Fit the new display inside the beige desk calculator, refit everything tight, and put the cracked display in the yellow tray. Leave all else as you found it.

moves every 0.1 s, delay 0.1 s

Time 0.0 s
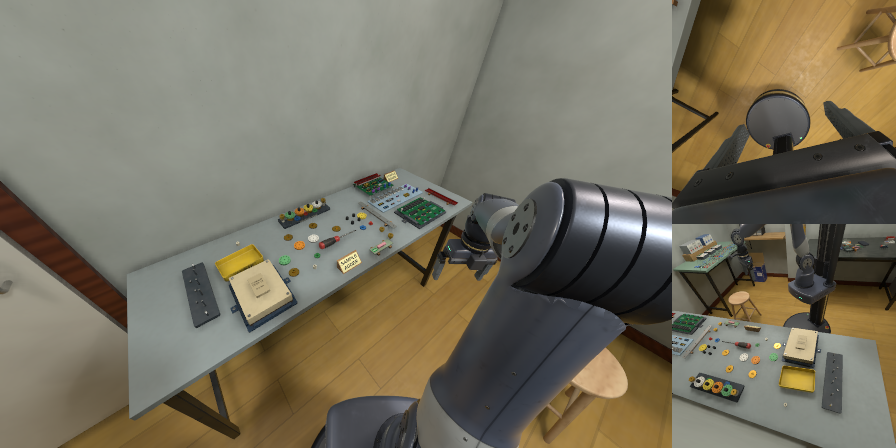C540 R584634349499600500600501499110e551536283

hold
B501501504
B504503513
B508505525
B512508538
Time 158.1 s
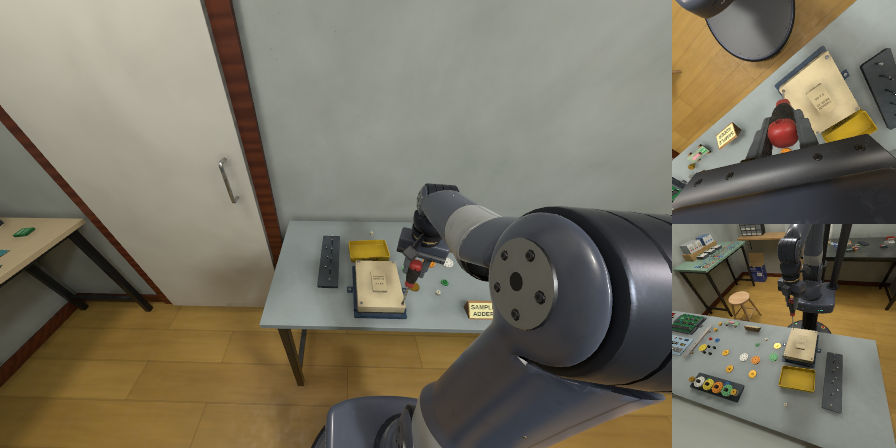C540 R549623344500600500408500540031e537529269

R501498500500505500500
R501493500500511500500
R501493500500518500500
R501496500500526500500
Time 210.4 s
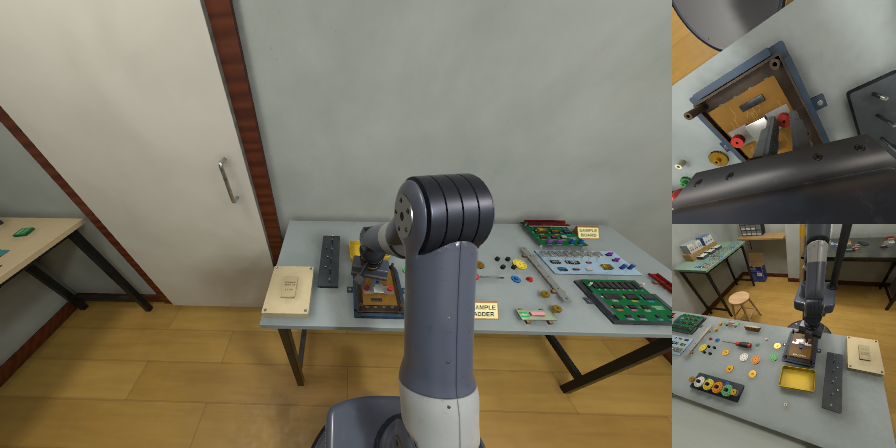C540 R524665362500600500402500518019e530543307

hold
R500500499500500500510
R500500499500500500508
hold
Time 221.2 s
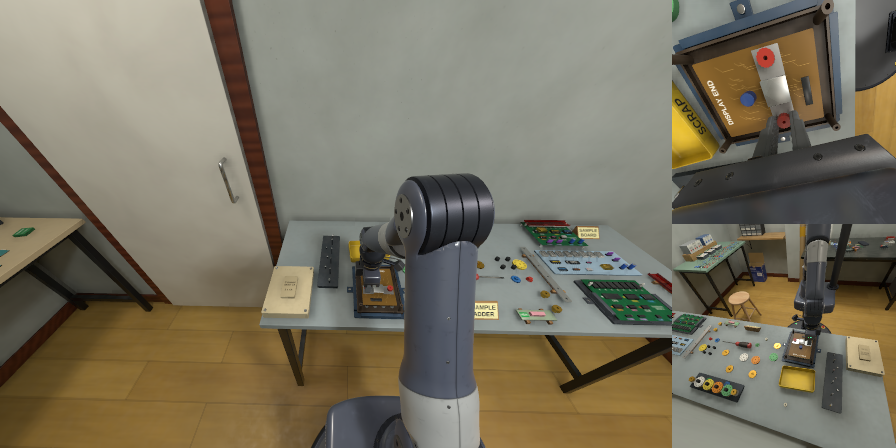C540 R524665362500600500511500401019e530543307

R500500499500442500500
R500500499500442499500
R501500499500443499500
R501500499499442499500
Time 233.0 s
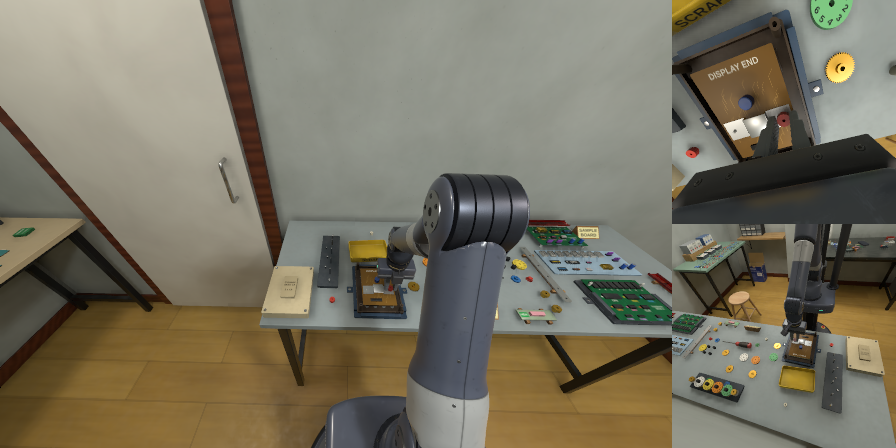C540 R544665361500600501600500505018e539543306

R500500500500446499500
R500500500500446499500
R500500500500445499500
R500500500500445499500
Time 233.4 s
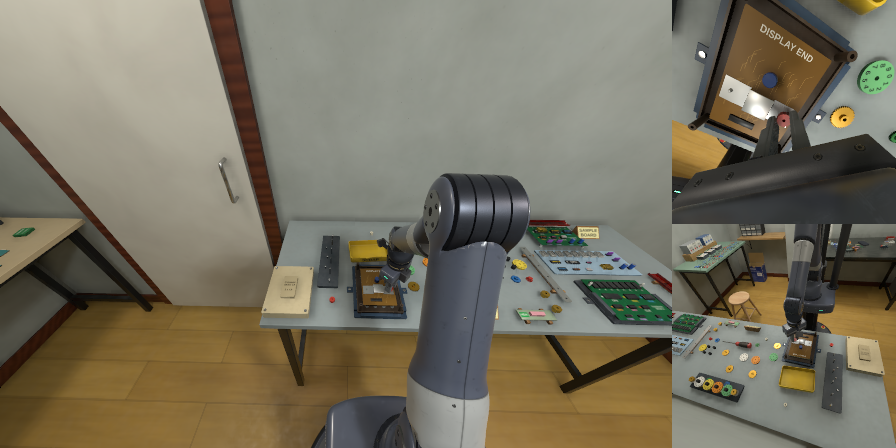C540 R544665361499600501564500576018e540543306

R500500500500445499500
R500500499501446499500
R500500499501446500500
R500500499500446500500
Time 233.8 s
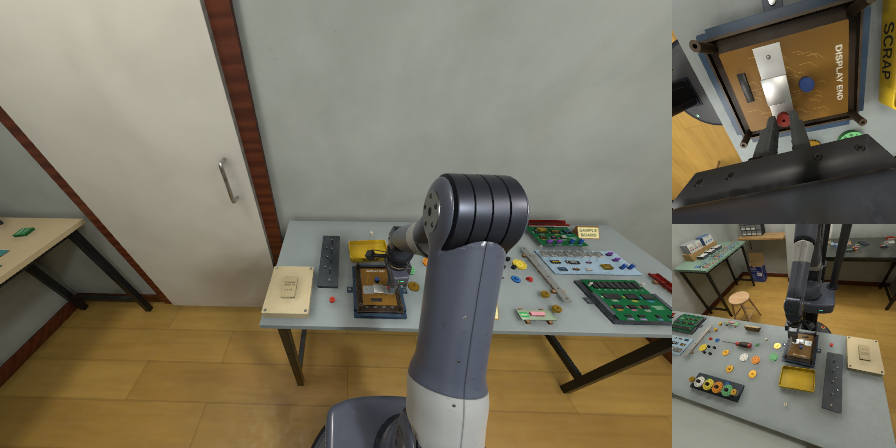C540 R544665361500600500486500599018e539543306

R500500499500446499500
R500500499500446499500
R500500499500450500500
R500500499500468500500
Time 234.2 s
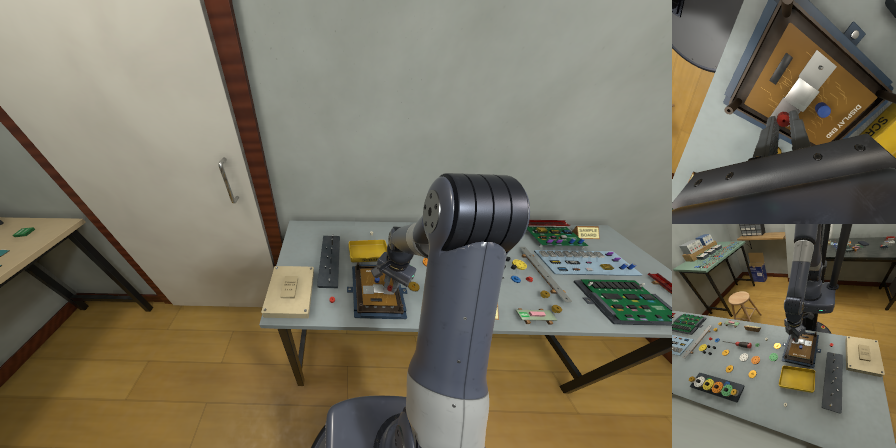C540 R544665361500600501418500557018e539543306

hold
hold
hold
R500500499500500500510
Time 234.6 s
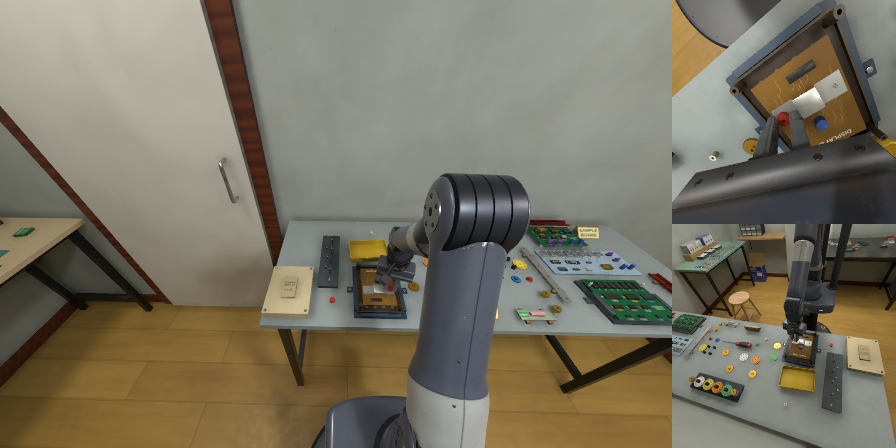C540 R544665361500600501405499532018e540543306

R500500499500500500509
hold
hold
R500500500500513500500
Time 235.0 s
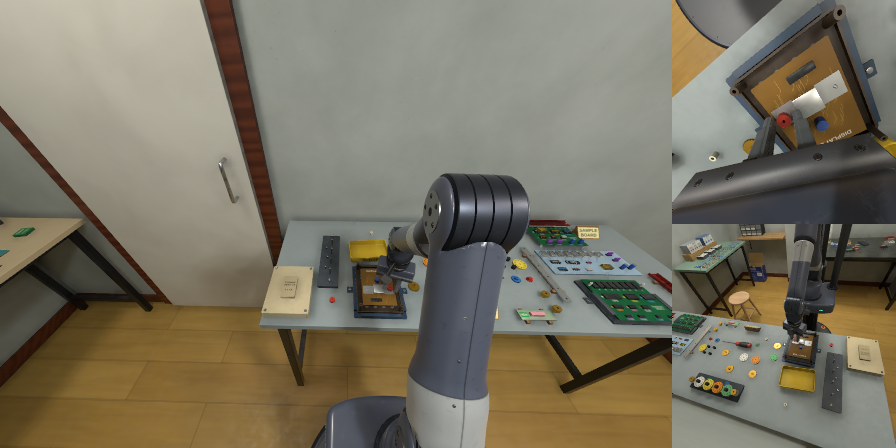C540 R544665361500600501405499532027e540543306

R500500500500536500500
R501499499500552500500
R501499499500557501500
R500500500500558501500
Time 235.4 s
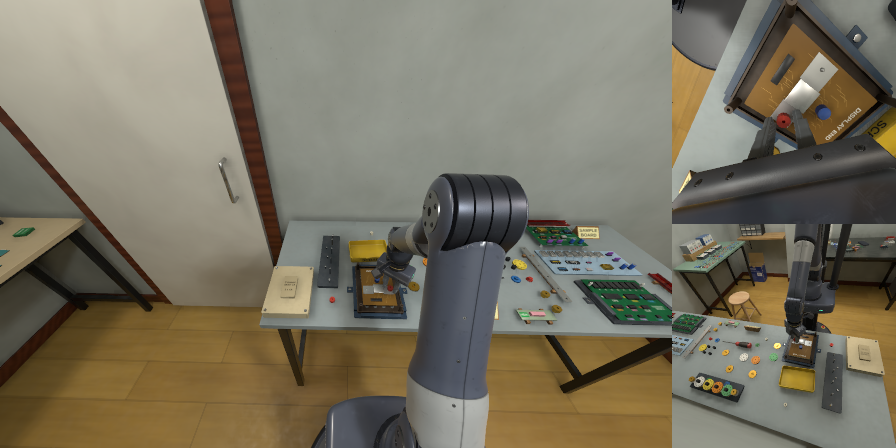C540 R544665361500600501430500571027e539543306

R500500500500558501500
R500499499500558500500
R501499499500557500500
R500500500500557501500
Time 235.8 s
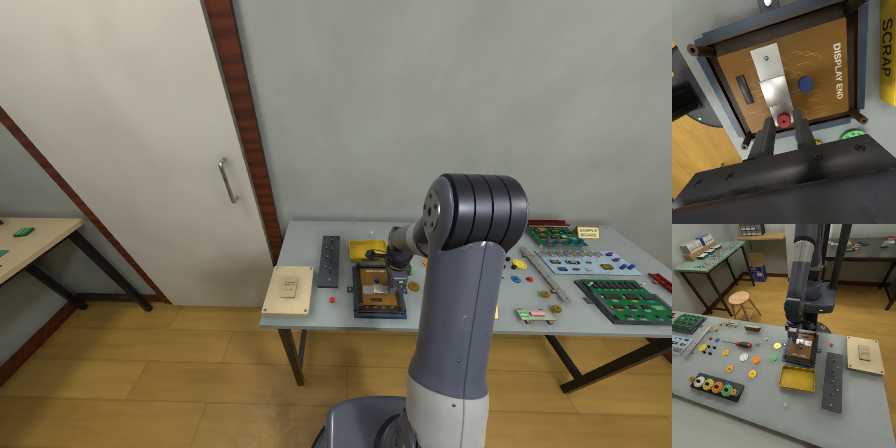C540 R544665361500600500511500599027e539543306

R500500500501557501500
R501499499500557500500
R501499499500558500500
R500499501501558501500
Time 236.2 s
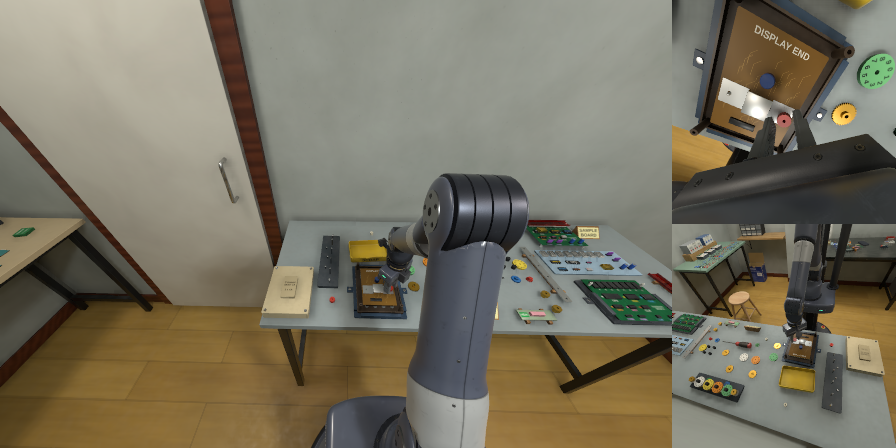C540 R544665361500600500583500556027e539543306

R500500499500557501500
R500500499500558501500
R500500500500558500500
R500499499500558500500
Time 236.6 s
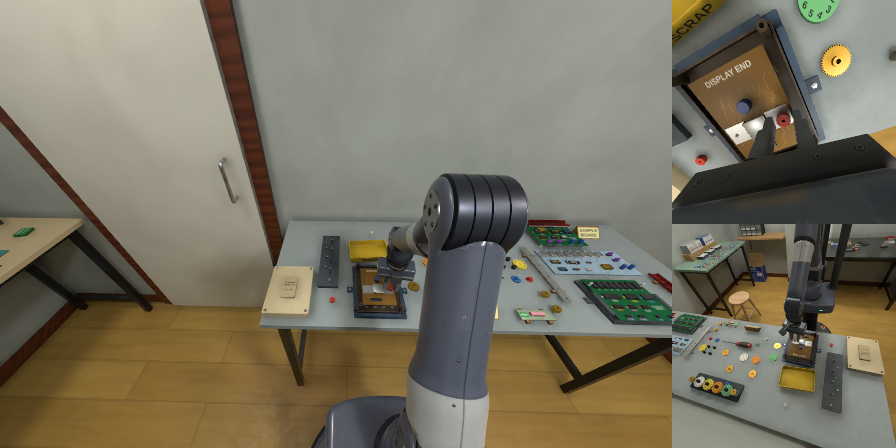C540 R544666361500600500596500472027e540543306

R500499499501557501500
R501500500501558501500
R501500499500557501500
R500499499500557501500
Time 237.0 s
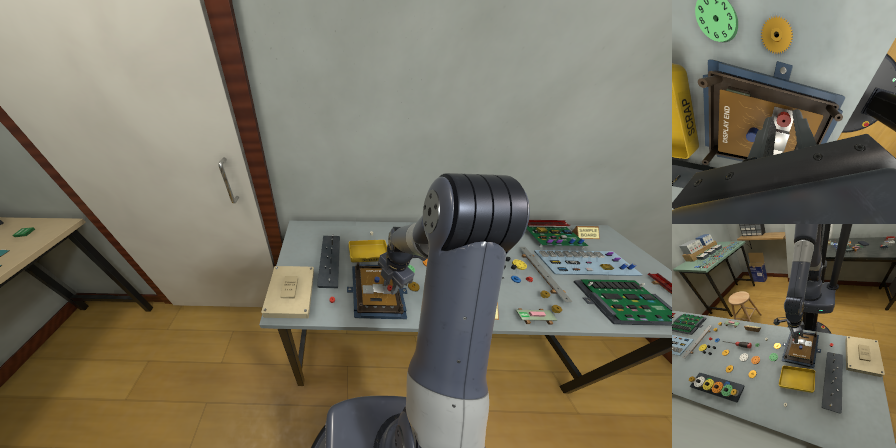C540 R544665361500600501539501408027e540543306

R500499499500558500500
R500500500500558500500
R500500500501557500500
R500499499501558501500
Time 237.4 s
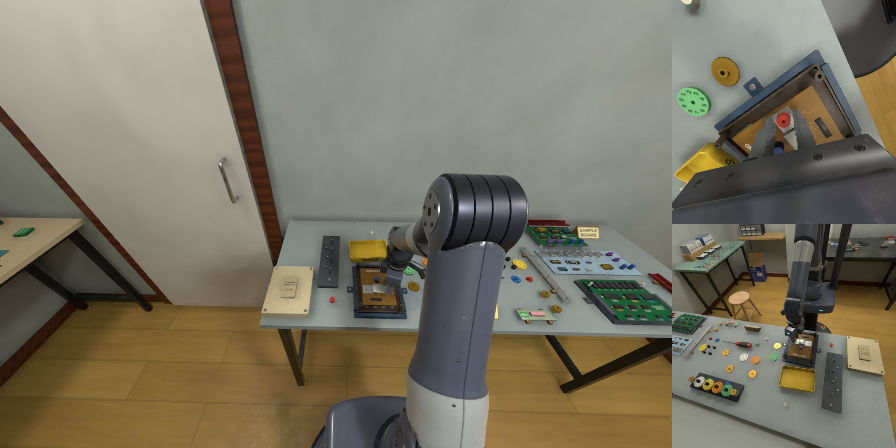C540 R544666361500600500455500411027e539543306

R500499499500558501500
R501500499500545500487
R501500500500521500500
hold
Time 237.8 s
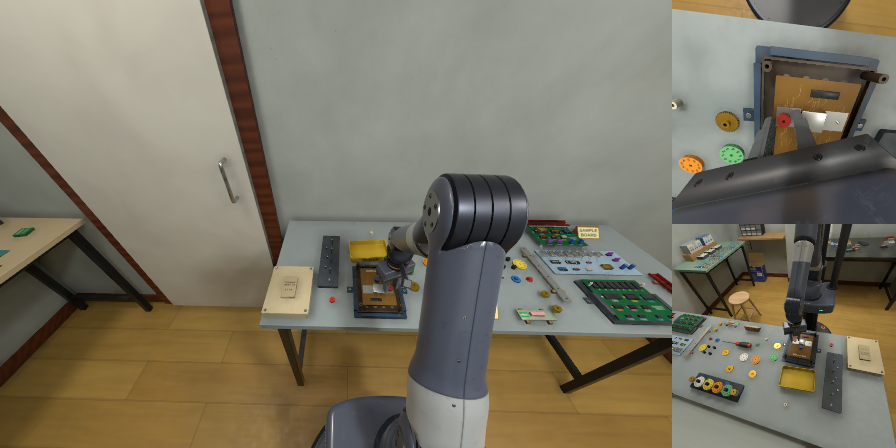C540 R544666361500600500405500470023e539543306

R500499500
R500499500500487500500
R500499500500464500493
R500499500500448500500
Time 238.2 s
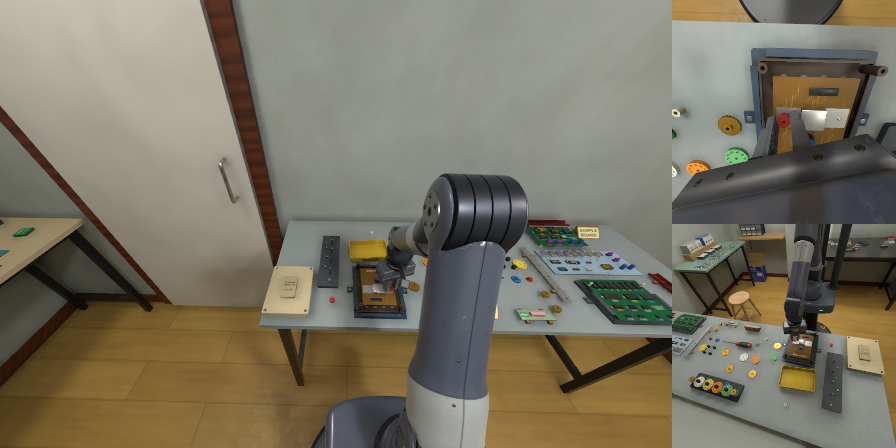C540 R544666361500600500406500467019e540543306

R500499500500443500504
R500499500500442499500
R500499499500442499500
R500499499500442500500
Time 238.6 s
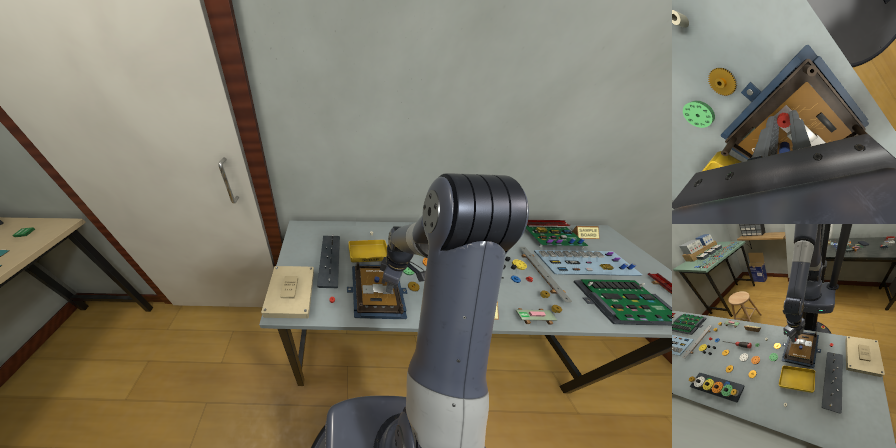C540 R544665361500600500460500408019e539543306

R500499499500442500500
R500499499500443500500
R500499499500443500500
R500499499500442500500
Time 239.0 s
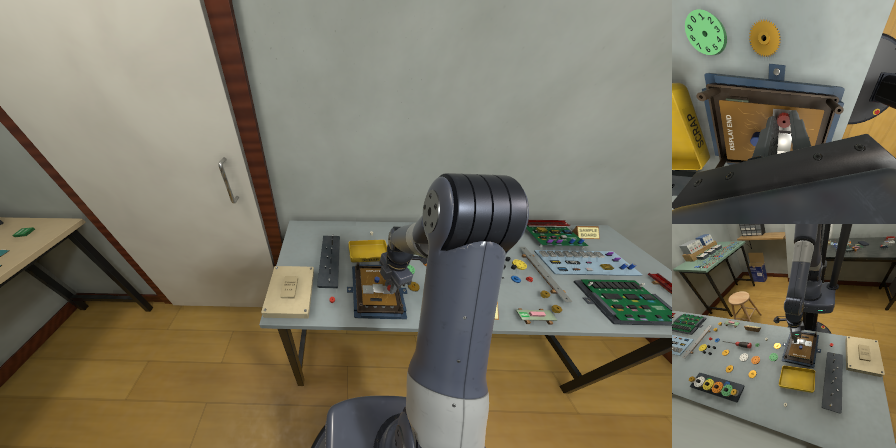C540 R544665361500600500545500411019e539543306

R500499499500442499500
R500500499500442499500
R500500499500442499500
R500500499499443499500
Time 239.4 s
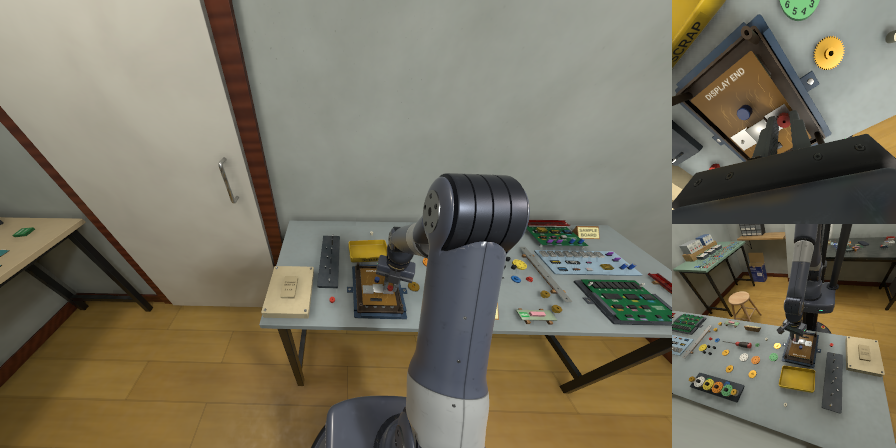C540 R544665361500600501598500478019e540543306

R500500499499443499500
R500500499500442499500
R501500499500442499500
R501500499500442499500
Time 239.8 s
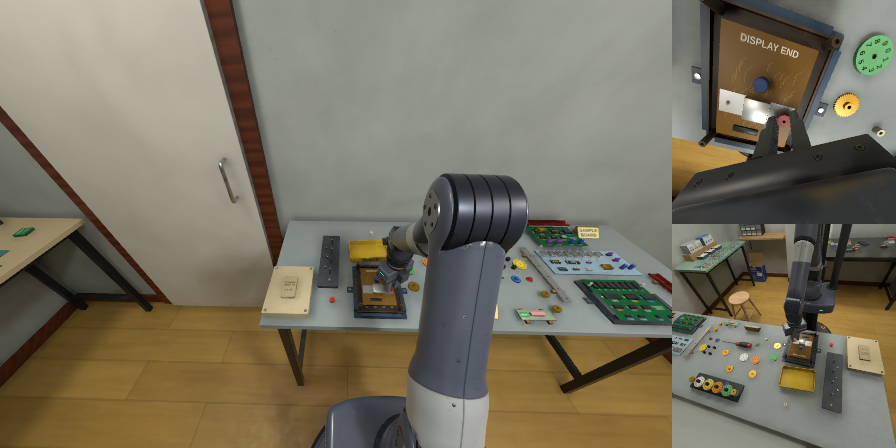C540 R544665361500600500580500560019e540543306

R501500499500442499500
R501500499500442499500
R501500499500442499500
R501500499500443499500
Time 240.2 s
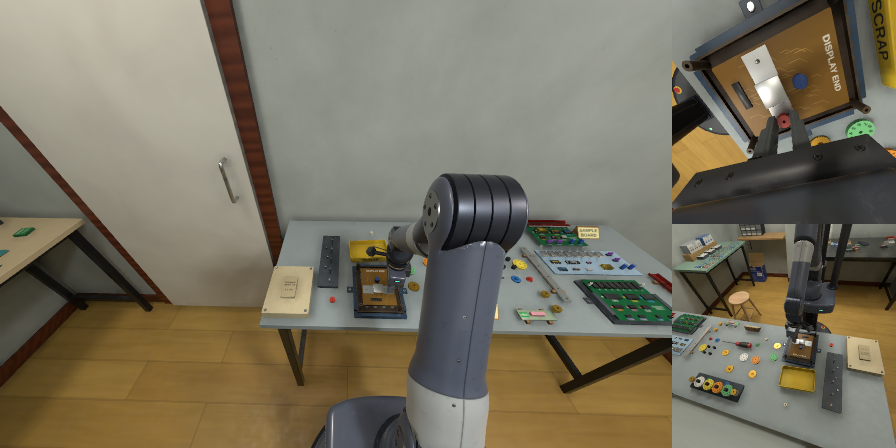C540 R544665361500600500504500600019e540543306

R501500499500443500500
R501500499500442500500
R500500500500443499500
R500500500500456499500
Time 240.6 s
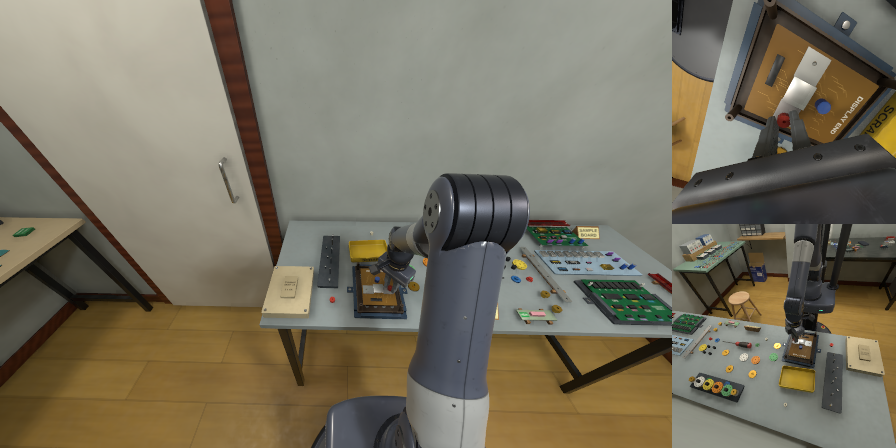C540 R544665361500600500426499567019e540543306

R500500500500478500500
hold
hold
R500500500500500500510
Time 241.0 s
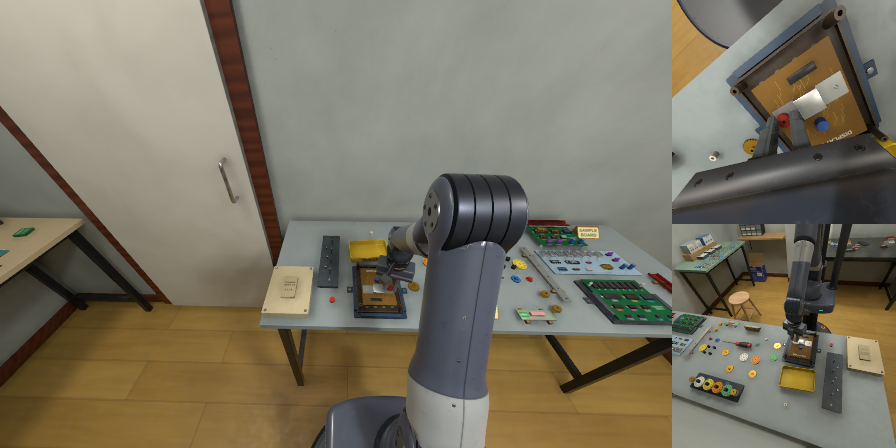C540 R544665361500600500405500532019e539543306

R500500500500500500508
hold
hold
R501499499501504500500
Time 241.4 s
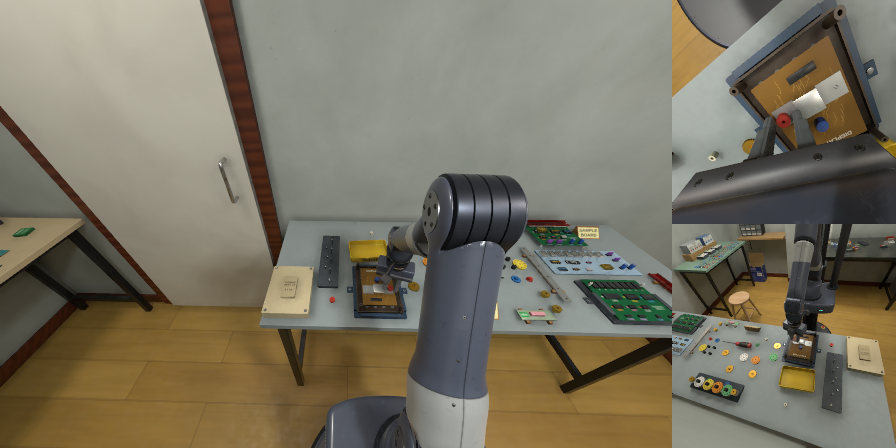C540 R544666361500600500405500532027e539543306

R501499499501525500500
R500499499500546501500
R500500499500556501500
R500500499500558500500
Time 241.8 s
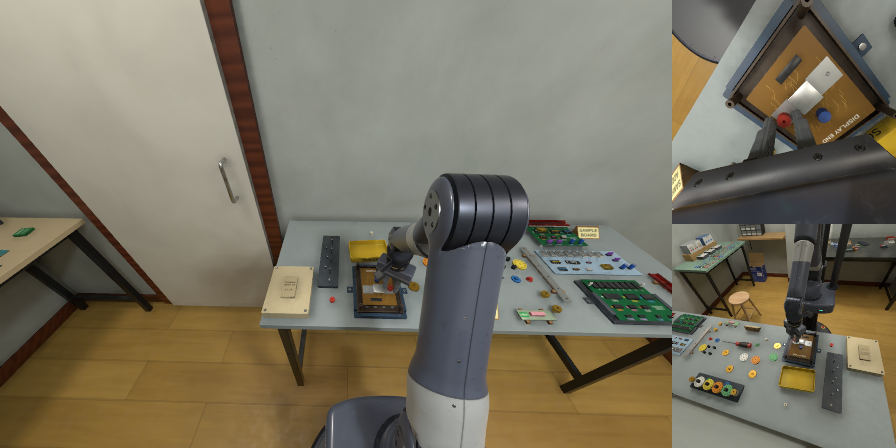C540 R544665361500600501423499563027e540543306

R500500499500557500500
R500499500500557501500
R501499500500558501500
R501500499500558501500
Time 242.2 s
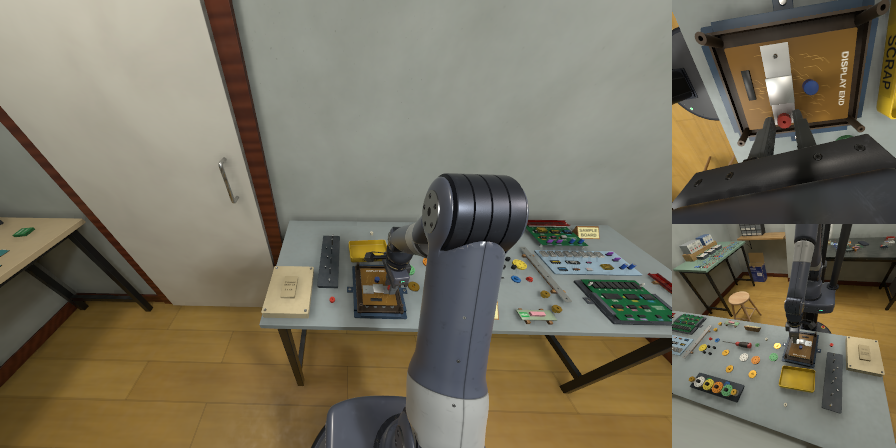C540 R544665361500600500499500600027e539543306

R500500499500558500500
R500499499500558500500
R500499500501557501500
R501500500501558501500
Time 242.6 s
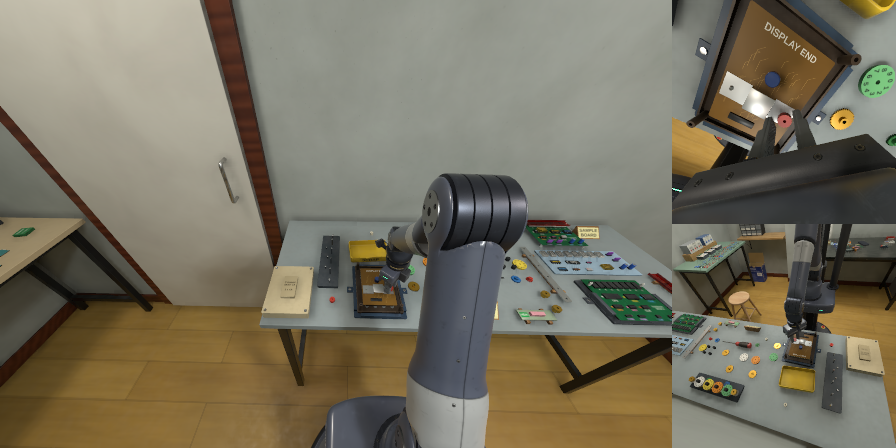C540 R544665361500600500577500564027e539543306

R501500499500558501500
R500499499500557501500
R500499500500557500500
R500500499500557500500
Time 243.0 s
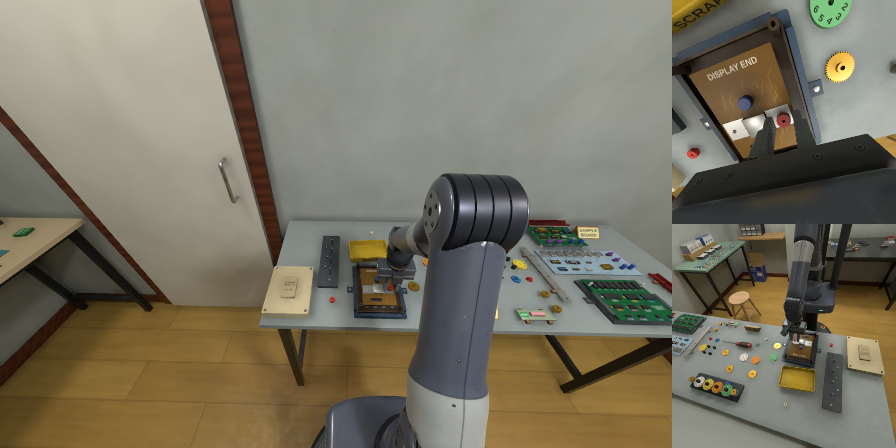C540 R544665361500600501598500482027e540543306

R500500499500557501500
R500499499501558501500
R501499500501557500500
R500500499500558501500
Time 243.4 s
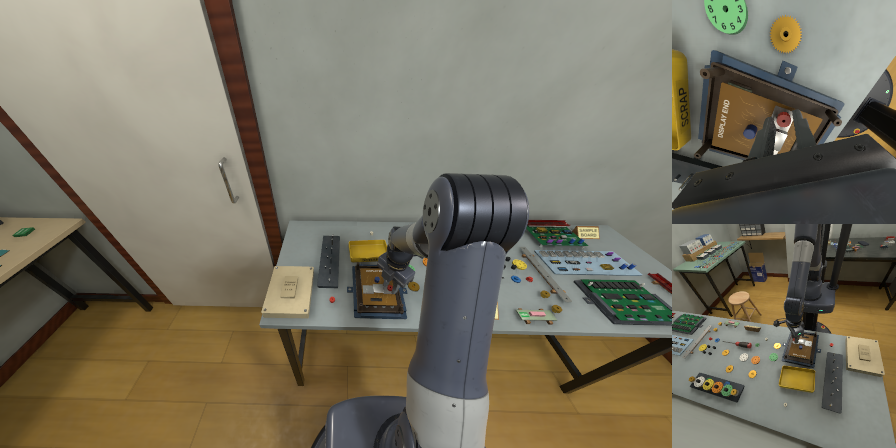C540 R544665361500600501550501413027e539543306

R500500499500558501500
R501499499500558501500
R500499500500558500500
R500500500500557500500
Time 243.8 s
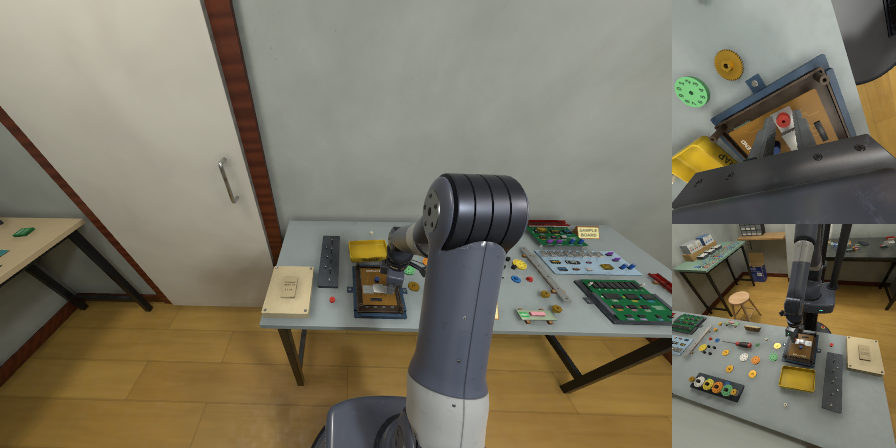C540 R544665361500600500465500406027e540543306

R500500500501557501500
R501499499501554501487
R501500499500534500500
R500500499
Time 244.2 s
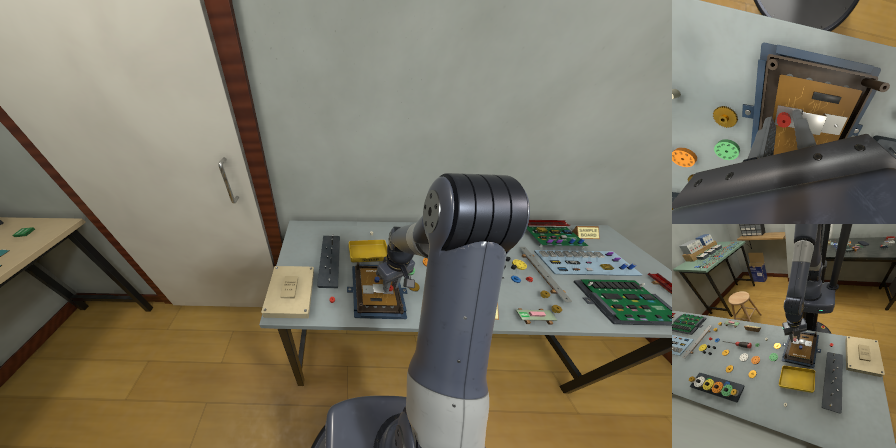C540 R544665361500600501406500465023e540543306

hold
R500500500500496500500
R500500500500476500493
R500500500500454500504
